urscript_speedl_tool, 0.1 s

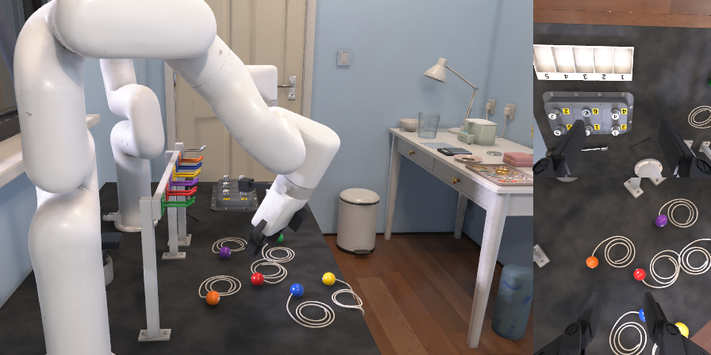R 2 406 873, -37 89 26, 56 -1 83, 56. L 5 361 1442, 3 100 -2, 10 -3 -99, 89. Camera 547, 1 29 96, 100 -2 0

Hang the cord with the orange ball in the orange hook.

speedl(in_tool([-0.044, -0.147, 0.090, 0.00, 0.62, -0.04]), a=5) # right
rq_move(95) # right
speedl(in_tool([0.000, 0.000, 0.000, 0.00, 0.00, 0.00]), a=5) # left
rq_move(0) # left
